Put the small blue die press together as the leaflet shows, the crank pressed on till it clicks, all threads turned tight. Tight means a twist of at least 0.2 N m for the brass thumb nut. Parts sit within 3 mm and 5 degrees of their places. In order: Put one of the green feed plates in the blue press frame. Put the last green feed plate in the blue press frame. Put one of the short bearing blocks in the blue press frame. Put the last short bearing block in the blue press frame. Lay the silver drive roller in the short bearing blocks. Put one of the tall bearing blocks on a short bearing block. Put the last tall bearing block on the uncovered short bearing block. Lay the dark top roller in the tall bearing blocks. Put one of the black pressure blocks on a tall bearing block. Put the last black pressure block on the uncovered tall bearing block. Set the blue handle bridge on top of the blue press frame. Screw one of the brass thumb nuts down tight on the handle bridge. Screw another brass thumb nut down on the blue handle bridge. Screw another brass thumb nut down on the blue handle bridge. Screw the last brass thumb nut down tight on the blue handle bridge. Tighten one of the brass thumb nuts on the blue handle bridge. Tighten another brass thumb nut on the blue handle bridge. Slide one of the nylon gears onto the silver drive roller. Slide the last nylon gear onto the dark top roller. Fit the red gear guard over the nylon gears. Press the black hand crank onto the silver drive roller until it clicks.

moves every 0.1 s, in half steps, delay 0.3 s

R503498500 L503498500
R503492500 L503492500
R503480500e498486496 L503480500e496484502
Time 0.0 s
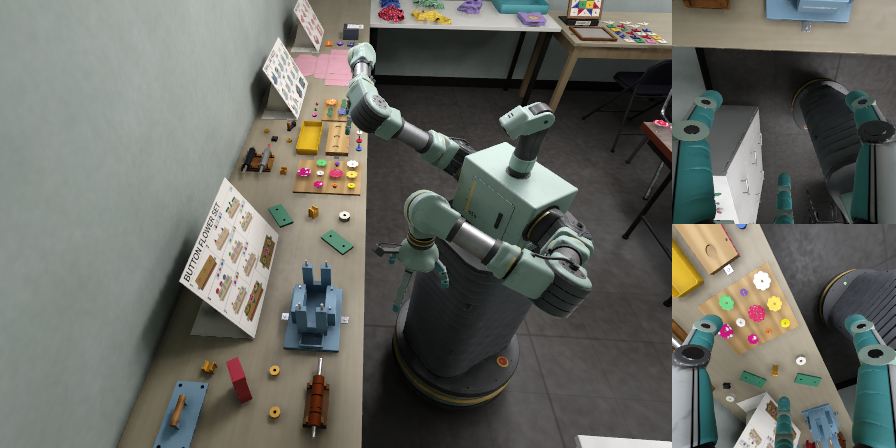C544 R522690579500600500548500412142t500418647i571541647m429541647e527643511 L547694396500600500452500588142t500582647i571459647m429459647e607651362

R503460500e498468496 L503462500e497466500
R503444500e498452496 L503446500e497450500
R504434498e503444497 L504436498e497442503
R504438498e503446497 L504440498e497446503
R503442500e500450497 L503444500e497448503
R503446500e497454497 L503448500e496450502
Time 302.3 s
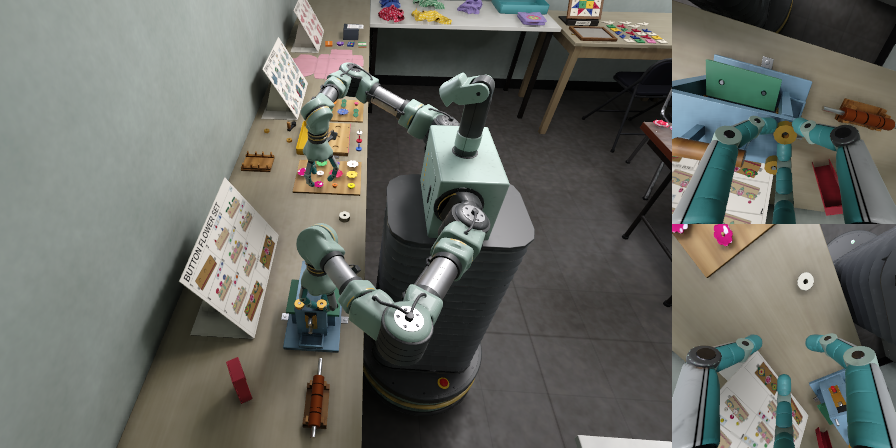C544 R486704514499600502544502410057t500463647i531518647m468519647e514648578 L492722400502600500566499425021t500519646i516492646m484491646e534663344

L503496500505640507500
L501496498506640508500e516494490
L501496498506640511500
L501496498505640512500
L501496498504642514500
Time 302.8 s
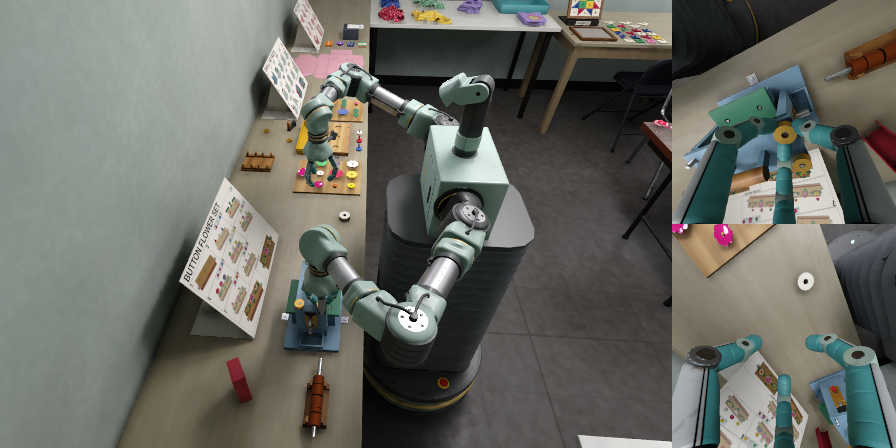C544 R486704514499600502544502410057t500463647i531518647m468519647e514648578 L492722400499600502494502400021t500519646i516491646m484491646e535662343

L500496500502642513500e508494497
L500496503500642513500
L500496503497642513500
L500496503495642515500e499484504
L500496503494640513500
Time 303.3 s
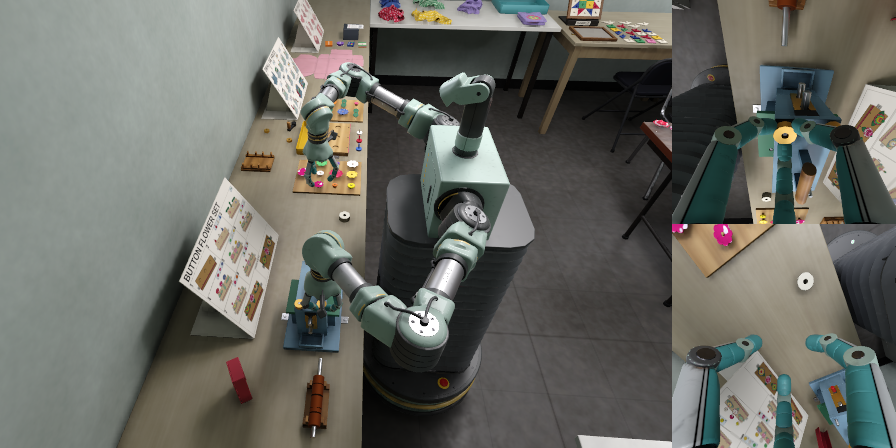C544 R486704514499600502544502410057t500463647i531518647m468519647e514648578 L492722399496600509409500459021t500519646i515491646m483491647e540662341

L502496504494640513500
L502496504494640513500
L502496504494642513500
L502496504494642513500i492508496m511506495
L502496504495642512500
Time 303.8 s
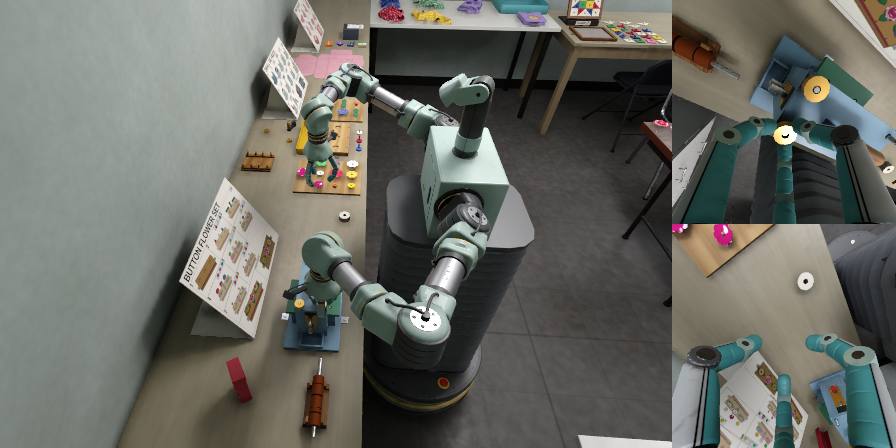C544 R486704514499600502544502410057t500463647i531518647m468519647e514649578 L492722399496600509421492561021t500519646i515491646m483492646e540659341

L505496504495642512500e497486503
L503496503495640512500
L503496503495640512500
L503496503495640512500
L503496503495642512500
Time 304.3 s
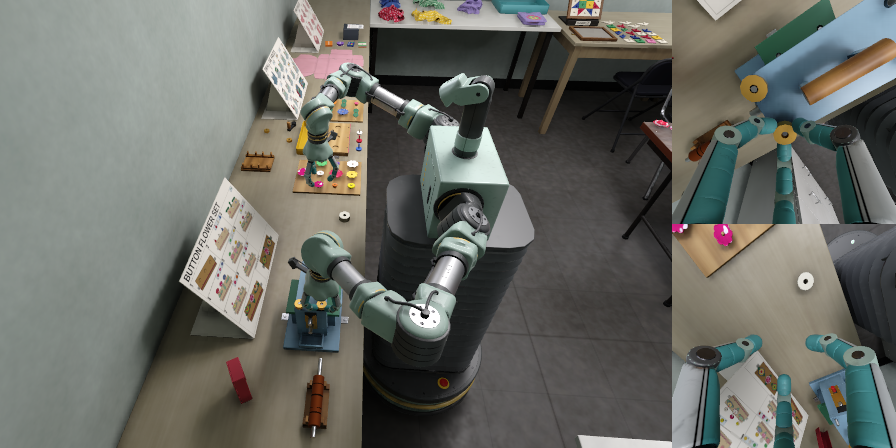C544 R486704514499600502544502410057t500463647i531518647m468519647e514648578 L492722399496600508529493595021t500519646i516491647m484491646e540656342

L503496503495642515500e498486506
L503496503495642515500i490508494m509507495
L503496503495632512500
L503496503496592507500
L503496503497546503500
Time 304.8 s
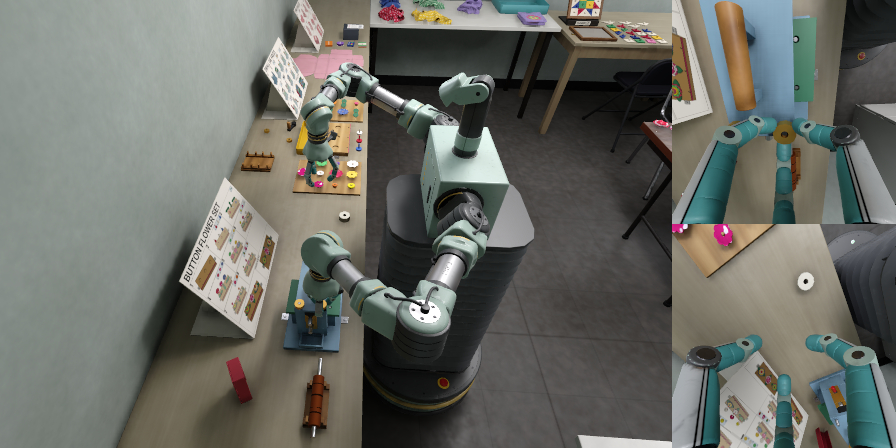C544 R486704514500600502544502410057t500463647i531518647m468519647e514648578 L492722400496600509596501529021t500519646i516492647m485491646e540655342

hold
hold
hold
L504496501503500503500t500496498i495504497m505504498
L503496500507500504500t500501500i499500500m501500500
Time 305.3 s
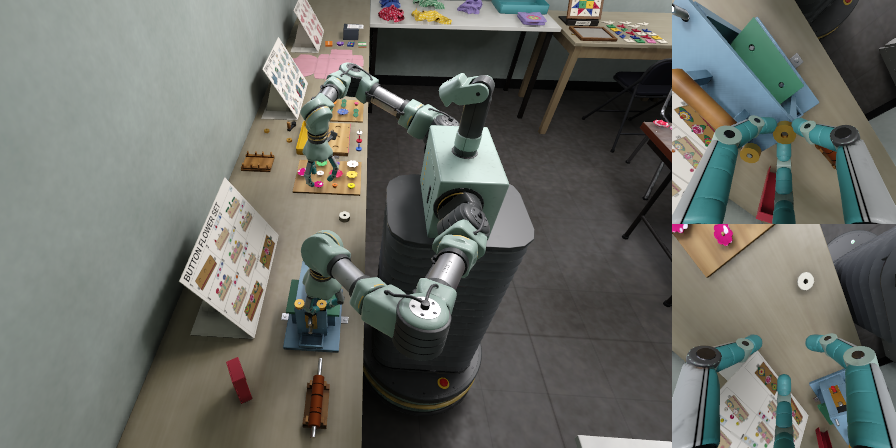C544 R486704514499600502544502410057t500463647i531518647m468519647e514648578 L492722400497600508597505478021t500519646i516492647m484491646e540653342

L504496498510500506500t500502500i501499500m499499500
L504496498510494504500t500503500i502499500m498499500
L504494501505456497500t500503500i503498500m497498500
L503490503503414487500i503499499m497499499
L502488504502382483500e485492508
L500488503504372483500t500501500i502499499m498499500e489494506
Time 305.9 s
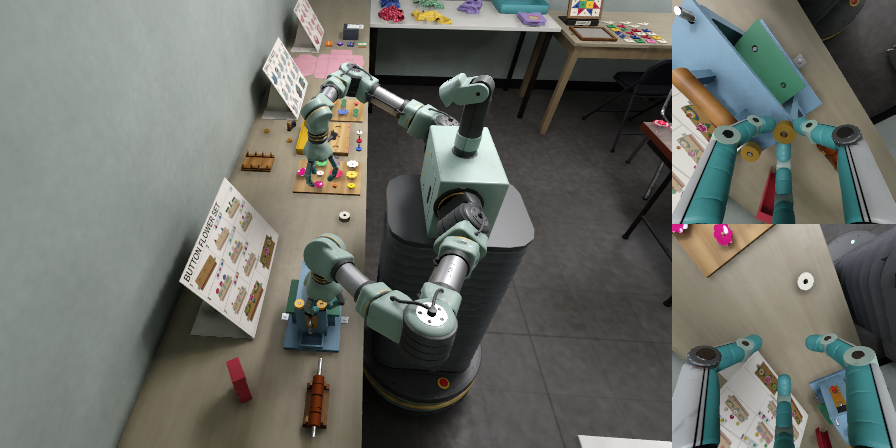C544 R486704514499600502544502410057t500463647i531518647m468519647e514648578 L492722399494599514598509481026t500521646i519490647m483489647e543656340

L502490501506370484500i501499500e495498503
L503494500507368485500t500501500
L504496501507368485500
L503496503507368485500m499500500
L503496503509370484500
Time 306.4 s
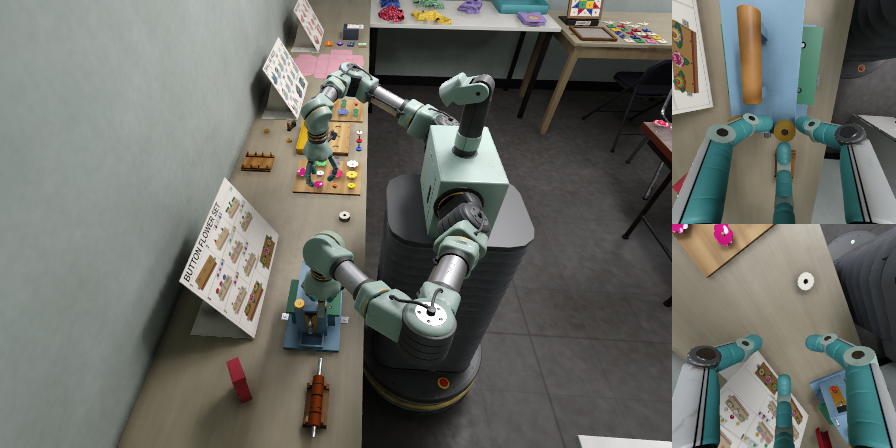C544 R486704514500600502544502410057t500463647i531518647m468519647e514649578 L492720400495599512576496565031t500524646i521488646m480488646e542656341

L502498501509370484500
L502498501506370484500e493504502
L502498501506368484500
L503496503506368484500
L503496503507368485500e496504502
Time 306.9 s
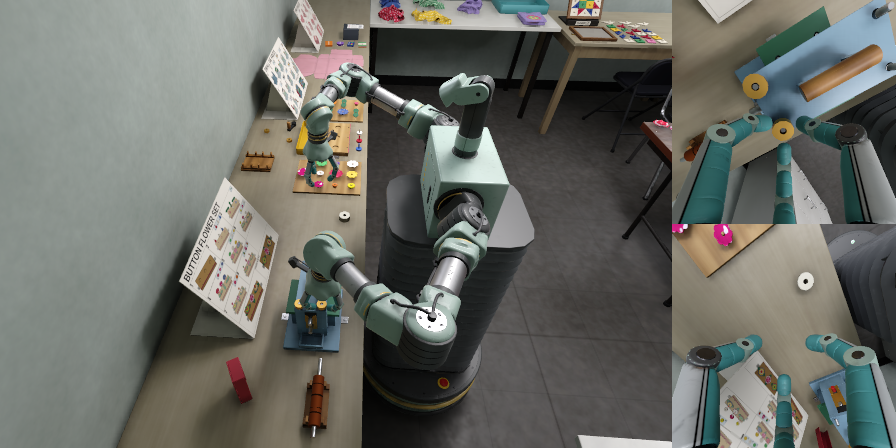C544 R486704514499600502544502410057t500463647i531518647m468519647e514648578 L492720400495599513485487598033t500524646i521488647m479488646e542658340

L503496503507370485500
L502496501507370485500
L502498501506370484500
L502498501506370484500
L503498503506368484500e493504502
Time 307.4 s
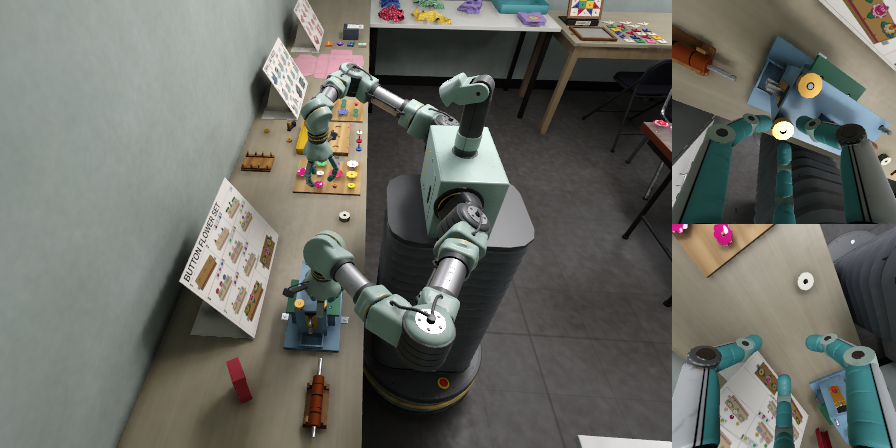C544 R486704514500600502544502410057t500463647i531518647m468519647e514648578 L492720400494599512408490538033t500524646i521488647m479488646e542660340

L503496503507368485500
L503496503507368485500
L503496503507370485500
L502498501507370485500e495502503
L502498501507370485500
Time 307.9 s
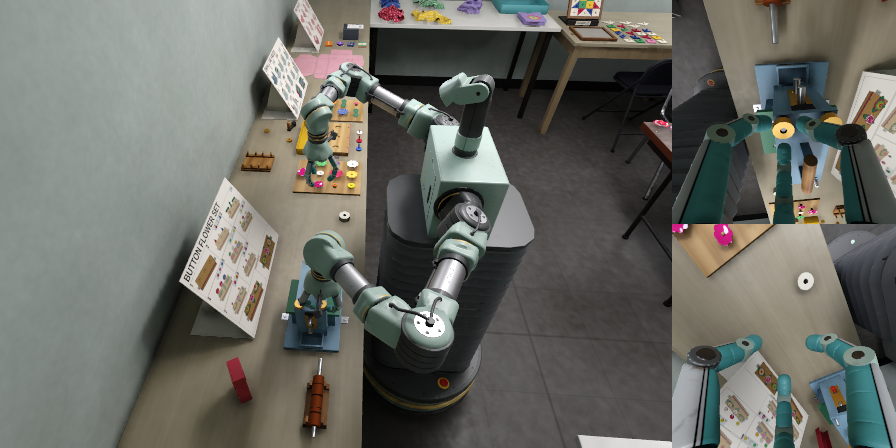C544 R486704514499600502544502410057t500463647i531518647m468519647e514648578 L492720400494599512413501450033t500524646i521488647m479488646e542661340

L502500501507370485500
L503502503507368482500
L503506503504368483500
L503508503500376484500e481502510
L500504503498414490500
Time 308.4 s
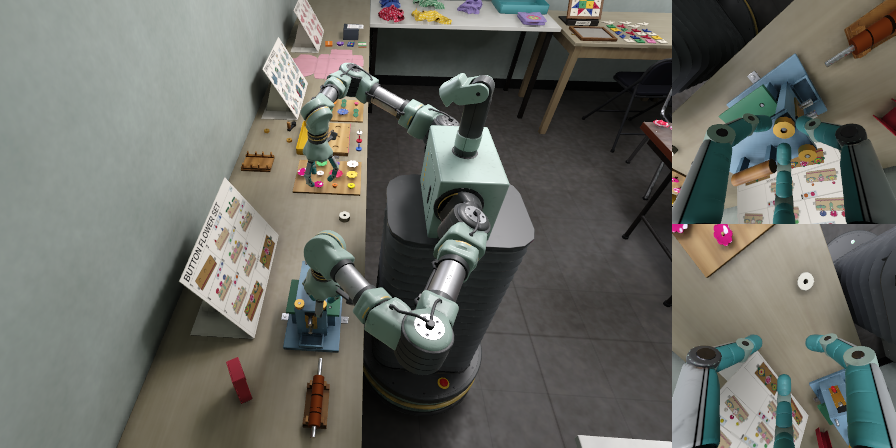C544 R486704514499600502544502410057t500463647i531518647m468519647e514648578 L492720400494599512506512401033t500524646i521488647m479488646e542663340

hold
L502498501500488497500
hold
L504498501500500500500
hold
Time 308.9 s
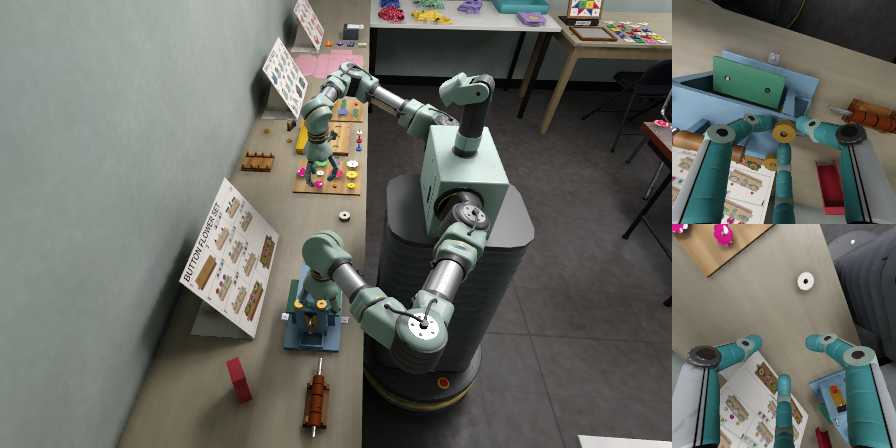C544 R486704514499600502544502410057t500463647i531518647m468519647e514648578 L492722400496600508568509427033t500524646i521488647m479488646e540663341

hold
Lt500497500i496502500m503502500
Lt500496500i495502500m504502500
L502496501t500496500i495502500m504502500
Lt500496500i495503500m504502500
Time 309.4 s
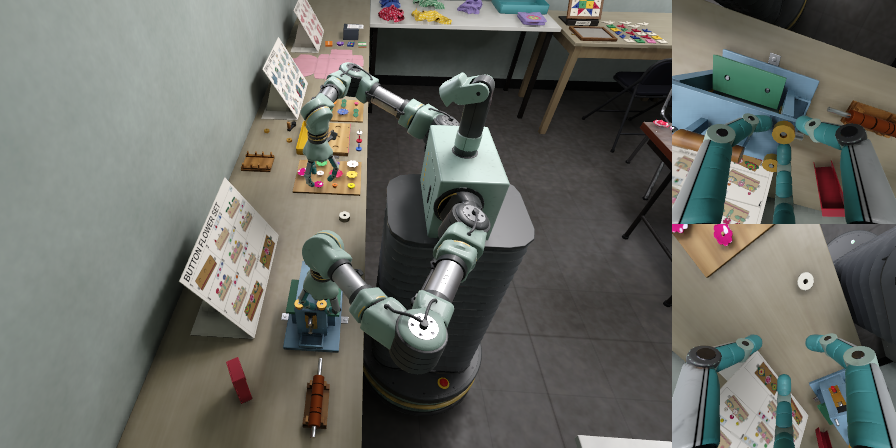C544 R486704514499600502544502410057t500463647i531518647m468519647e514648578 L492722400496600509568509428033t500524646i521488647m479488646e540663341

Lt500496500i495503500m504502500
Lt500496500i499500499m501500500
Lt500498499i495503497m504502498
Lt500495497i491505495m508505496
Lt500494496i489507494m510506494
Lt500495498i491505496m508504497
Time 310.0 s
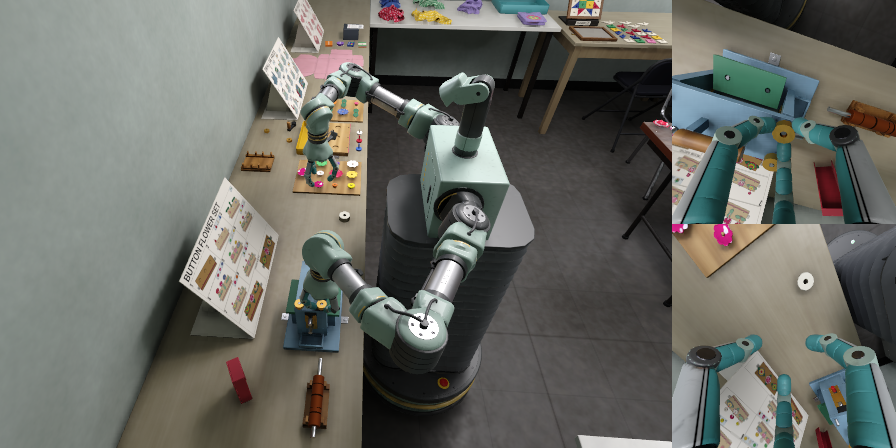C544 R486704514499600502544502410057t500463647i531518647m468519647e514648578 L492722400496600509568509428022t500519646i517490647m483490647e540663341

L503496503500508500500m507504497
L503496503499544504500
L503496503496588507500t500495498
L502496501495618512500
L502498501495630512500
L502498501495632512500t500494497i492507496m510503496e497486503
L502496501494632513500t500493497i491507495m511504495
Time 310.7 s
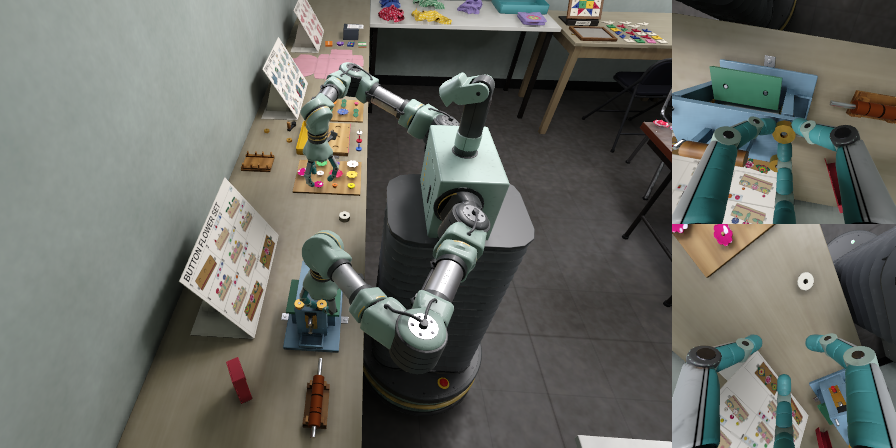C544 R486704514499600502544502410057t500463647i531518647m468519647e514648578 L492722400496600509541510409022t500519646i515490647m483491647e540663341

L502496501494632513500t500492497i490508495m512504495
L502496501494632513500m512505494
L502496501494632513500
L502496501495632512500
L502496501495632512500e496486505
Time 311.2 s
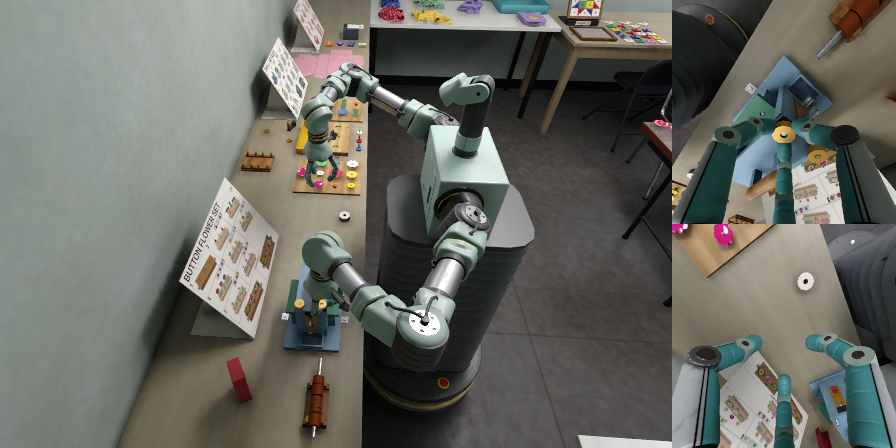C544 R486704514499600502544502410057t500463647i531518647m468519647e514648578 L492722400496600509453506412021t500518646i515490646m483491647e540661341

L502498501495632512500
L502496501494632513500
L502496501494632513500
L502498501495632512500
L500498503495632512500t500492496i492509495m512504494e497488503
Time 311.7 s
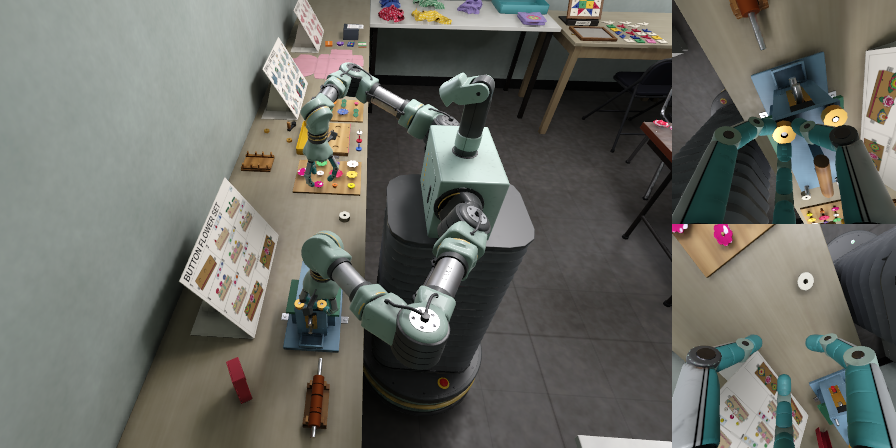C544 R486704514499600502544502410057t500463647i531518647m468519647e514648578 L492722400497600509400497494021t500518646i515490646m483491646e540659341

L502498504495632512500i494510496
L502496504497632513500
L503496503495632512500
L503498503495632512500i494511495m512503495e497488503
L503498503495632512500
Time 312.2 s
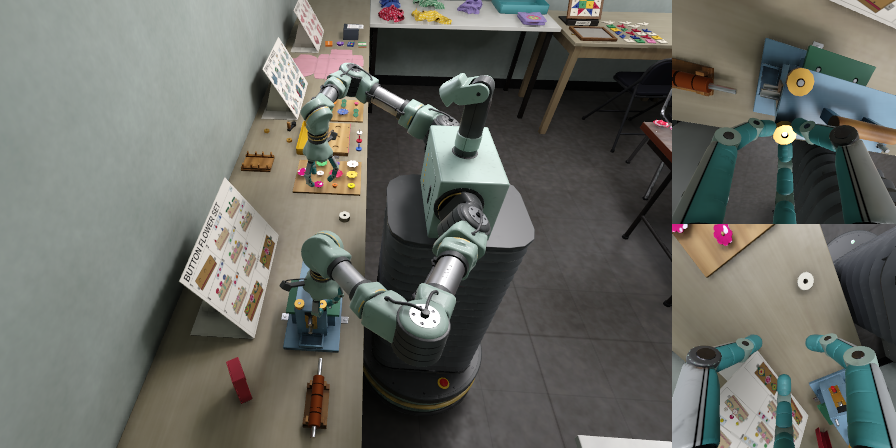C544 R486704514499600502544502410057t500463647i531518647m468519647e514648578 L492722399496600508451491587021t500519646i514489646m483492646e540657342

L502496504495634512500t500493497i495510497m510501497
L503498503495634512500t500492496i494511496m511502496
L503498503495634512500t500491496i493511495
L503498503495632512500e495490506
L503496503495632512500i493511495
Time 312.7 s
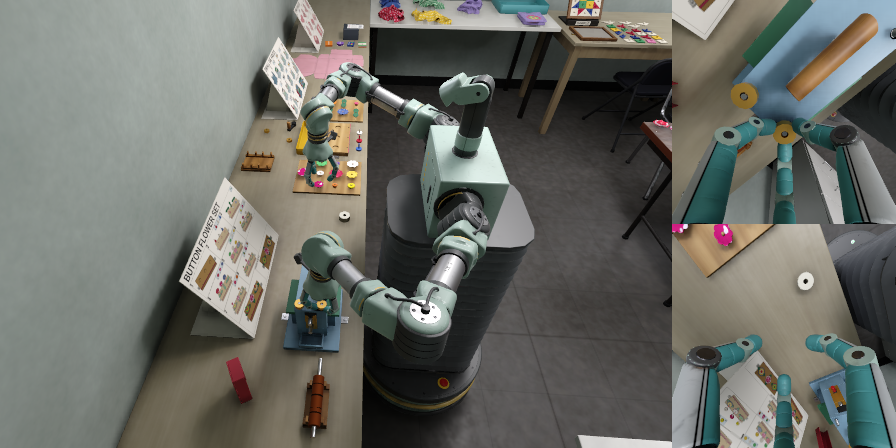C544 R486704514499600502544502410057t500463647i531518647m468519647e514648578 L492722400496600509548494587021t500519646i515490647m484491646e540655342

L503498503495632512500
L503498503495626512500
L503498503496588507500e496488505
hold
hold
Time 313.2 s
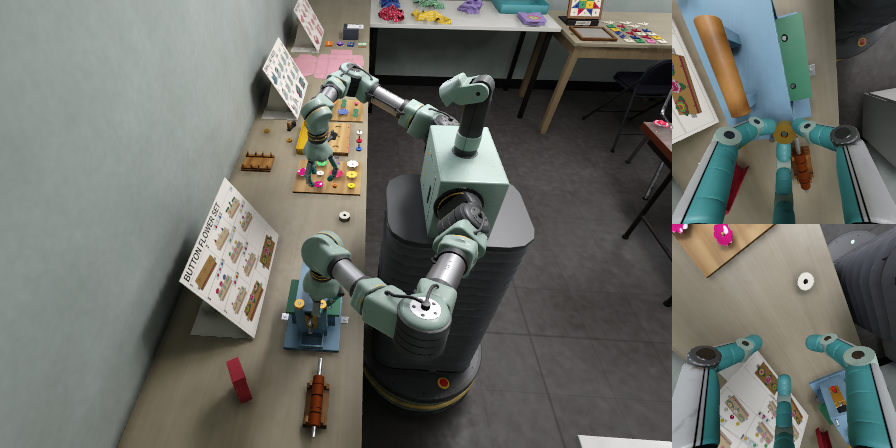C544 R486704514500600502544502410057t500463647i531518647m468519647e514648578 L492722400496600509600503505020t500519646i515490647m484491646e540653342

Li493512495m510504496
hold
L503496503502502501500t500494497i494507496m508503497
L503496500503502503500t500498499i498503499m503501499
L503496500507502504500t500501500i501500500m499500500
L503496500509500505500t500502500i502499500m498499500
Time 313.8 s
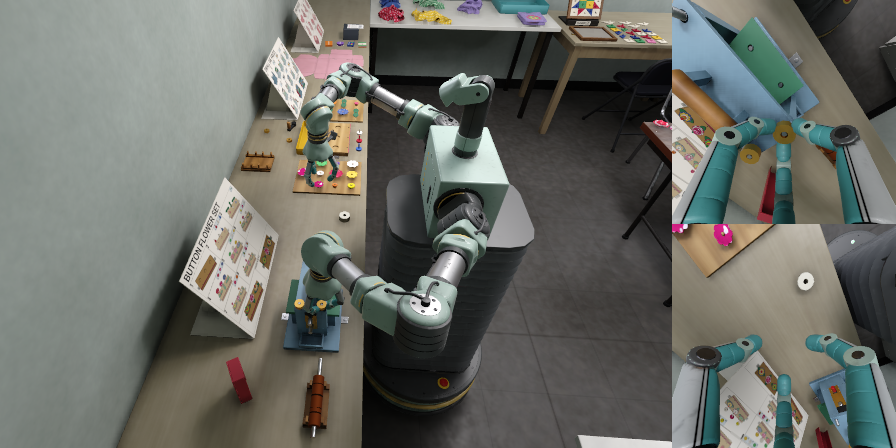C544 R486704514499600502544502410057t500463647i531518647m468519647e514648578 L492722400496600509597505477021t500518646i515490647m484491646e540652343

L504496501510492504500t500503500i503499500m497498500
L504494501505456497500t500503500i503499500m497498500
L502492501502414489500
L500488503502382483500i503499499
L500486503504372483500t500501500
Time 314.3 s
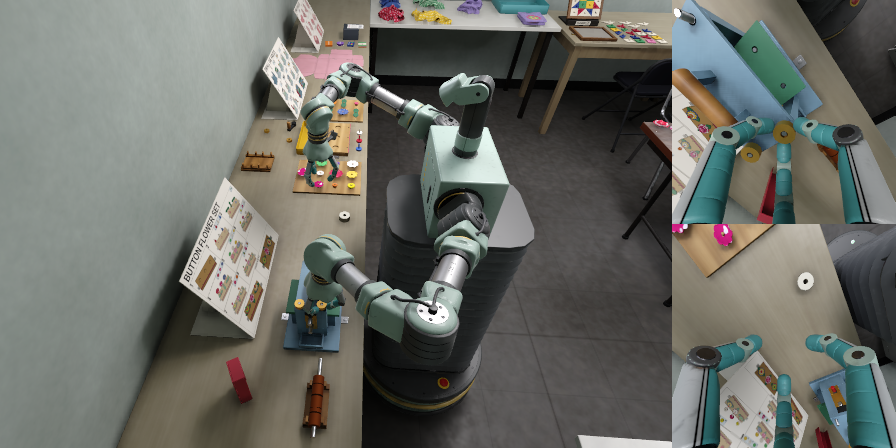C544 R486704514499600502544502410057t500463647i531518647m468519647e514648578 L492722400494599514598509480026t500521646i517488647m482489646e543654341

L503490503506368484500e495496503
L504494501507368485500m499500500
L504496501507368485500t500501500i501500500
L502496501509370484500
L502498501507370482500
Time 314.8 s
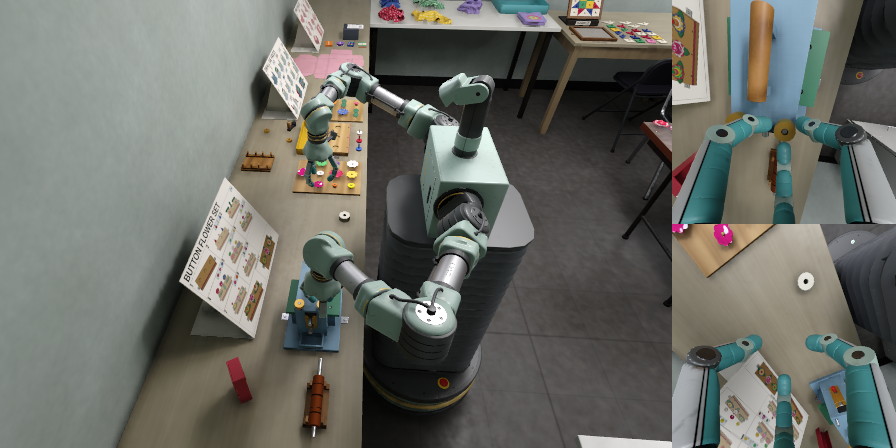C544 R486704514500600502544502410057t500463647i531518647m468519647e514648578 L492720400495599512570495571031t500524646i521487646m480488646e542654341

L502496501506370484500
L502496501506368484500e497502500
L503496503507368485500
L503498503507368485500
L503498503507370485500
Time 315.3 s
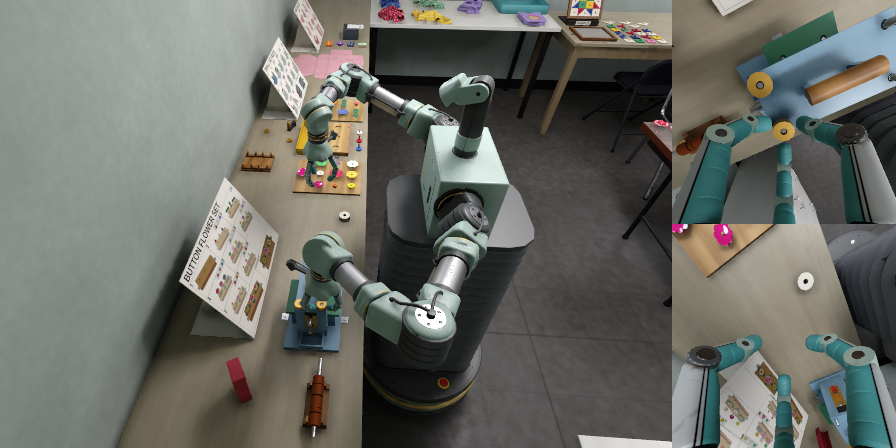C544 R486704514500600502544502410057t500463647i531518647m468519647e514648578 L492720400495599512476487596033t500524646i521487646m479488646e542657341

L502498501506370484500
L502496501506370484500e493504502
L502496501506368484500
L503496503507368485500
L504498501507368485500
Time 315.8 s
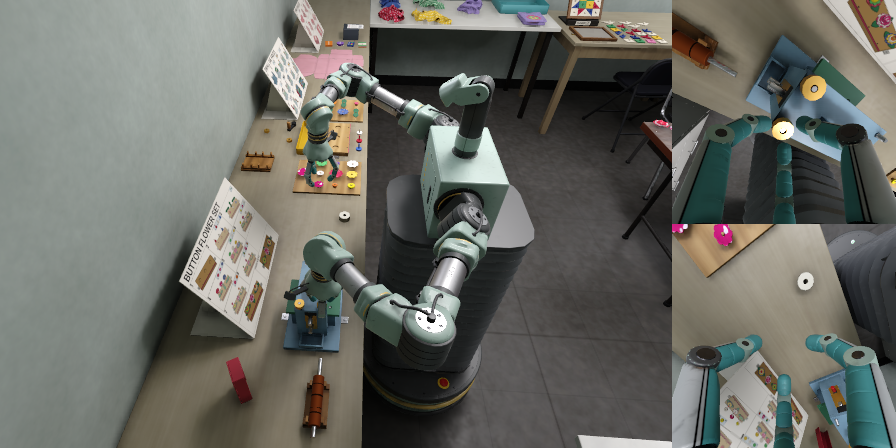C544 R486704514499600502544502410057t500463647i531518647m468519647e514648578 L492720400495599512405491530033t500524646i521487646m479488646e542659340

L503498503507368485500e496504502
L502498501506370484500
L502496501506370484500
L502496501507370485500
L503498503507368485500
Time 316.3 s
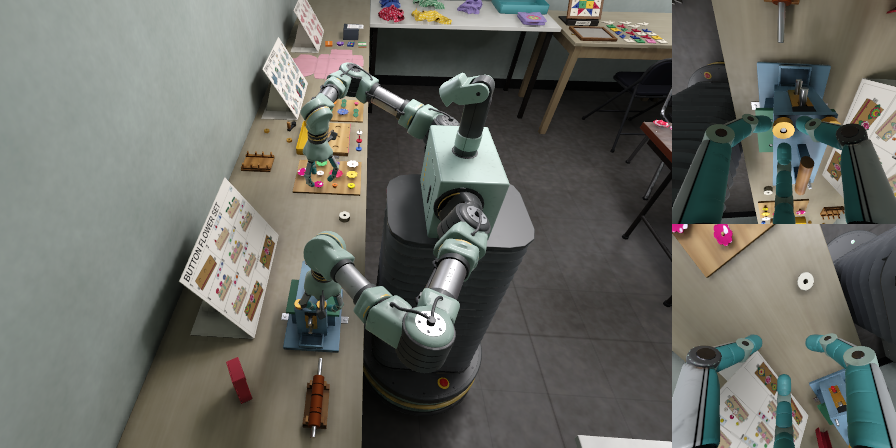C544 R486704514499600502544502410057t500463647i531518647m468519647e514648578 L492720400494599512418502443033t500524646i521487646m479488646e542660340

L503502503507368485500e497502500
L503504503506368484500
L503506503503370484500
L502506504500376484500
L500504503499414489500
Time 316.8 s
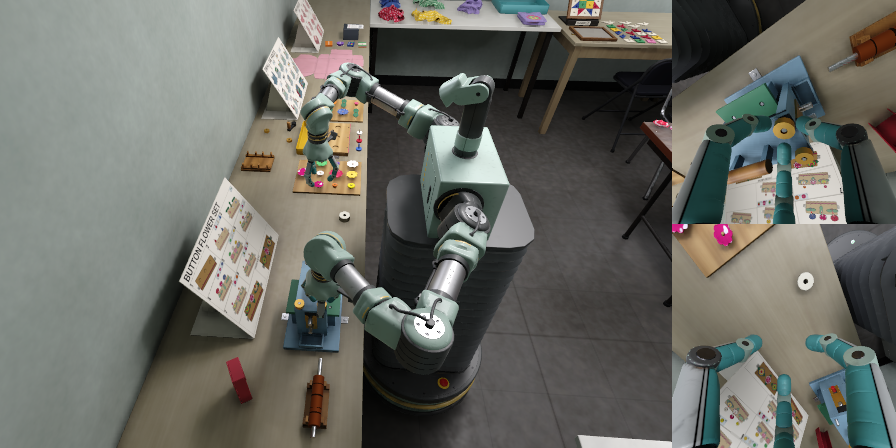C544 R486704514499600502544502410057t500463647i531518647m468519647e514648578 L492720400494599512505512401033t500524646i521487646m479488646e542662340

L502500501500456494500
hold
hold
hold
Lt500497500i497502500m503501500
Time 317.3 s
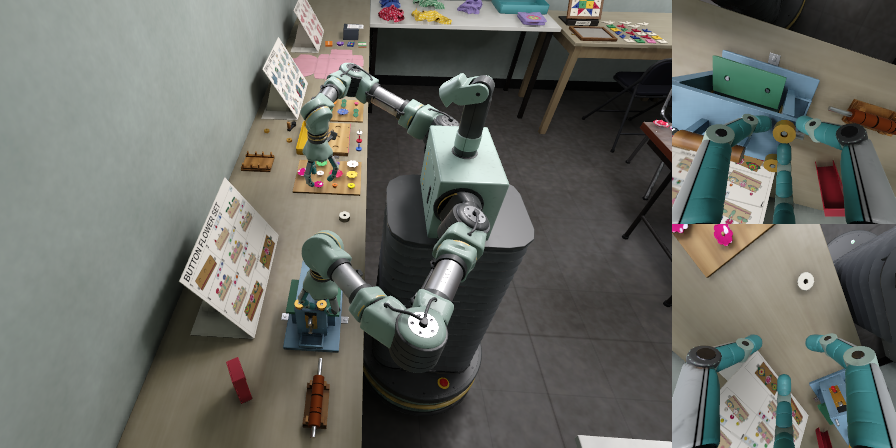C544 R486704514500600502544502410057t500463647i531518647m468519647e514648578 L492722400496600509568509427033t500524646i521487646m479488646e540662341

Lt500496500i496502500m504502500
Li496502500
Lt500496500i496503500m504502500
Lt500496500i496503500m504502500
Li496503500m499500500
Lt500499499i497502498m503502498
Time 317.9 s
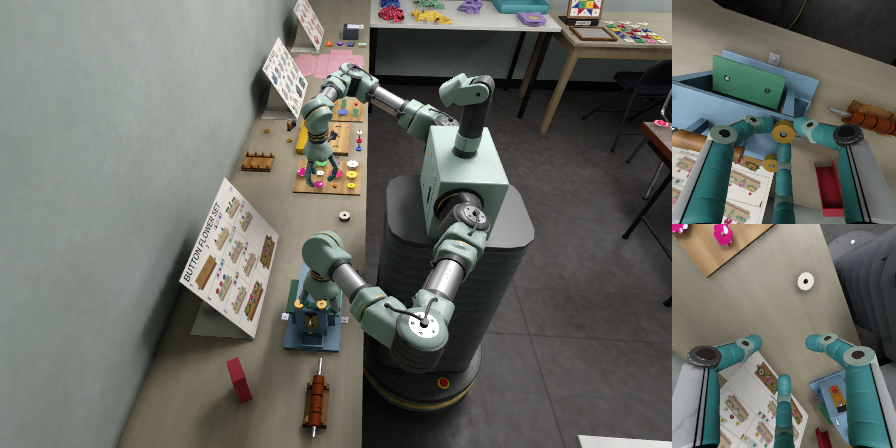C544 R486704514499600502544502410057t500463647i531518647m468519647e514648578 L492722400496600509568509427025t500521646i518489646m482490646e540662341

Lt500496498i493504496m508504496
Li493504496m509505496
L502498501t500495498
L503498503500508500500m507504497
L503498503499546504500
L503498503496588507500
L502498501495618512500i493505497m508503497e497486503
L502498501495628512500t500495498i494507497m509502497
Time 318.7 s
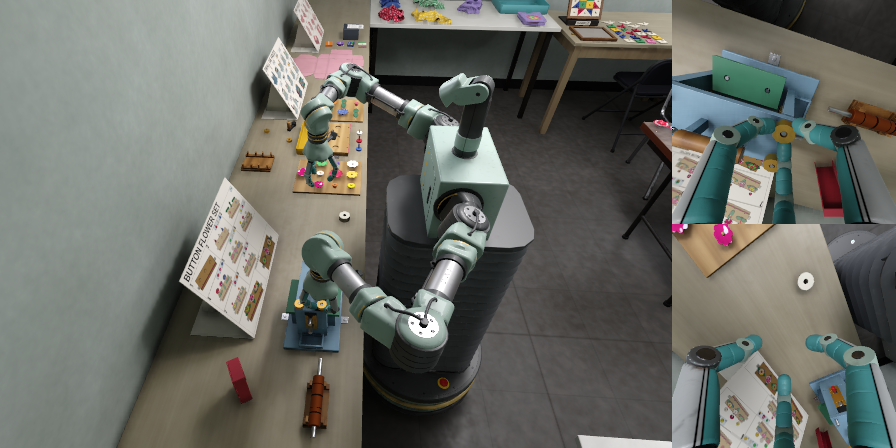C544 R486704514500600502544502410057t500463647i531518647m468519647e514648578 L492722400496600509567509426022t500519646i516490646m484491646e540662341

L502496501494632513500i497509497m508501497
L502498501494632513500m508500497
L502498501494632513500i498510497m509500497
L502498501495632512500
L502498501495634512500t500494497i497511497m510502496e496486505
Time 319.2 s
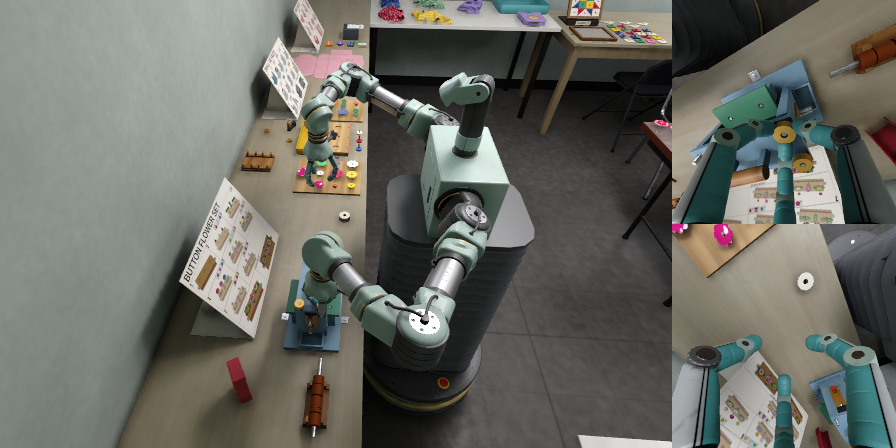C544 R486704514499600502544502410057t500463647i531518647m468519647e514648578 L492722400496600509491509401021t500519646i514488646m483492646e540661341

L500498500494634513500t500492496i495511496
L500496500494632513500m510503495
L500498500494632513500i496512496
L500498503495632512500
L500496503495634512500e497486503
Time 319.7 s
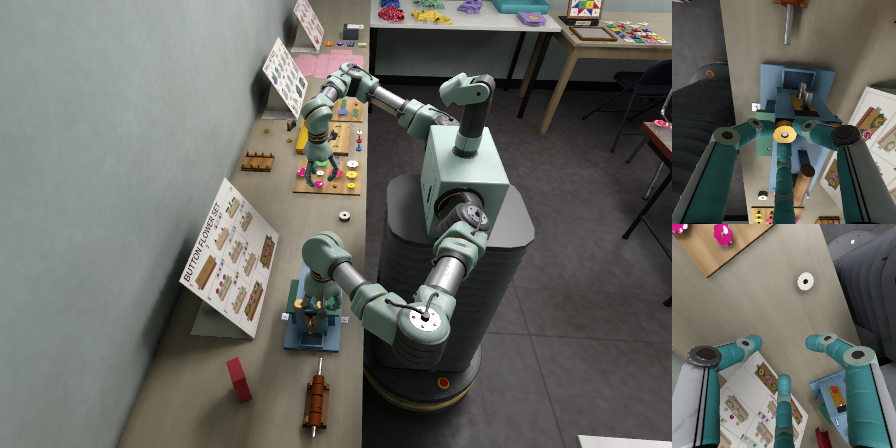C544 R486704514499600502544502410057t500463647i531518647m468519647e514648578 L492722400496600509411501455021t500519646i514489645m484491646e540659341

L499496502497634513500
L500496503495634515500
L500496503495632515500
L500496503494632513500
L500496503495632512500e496486505
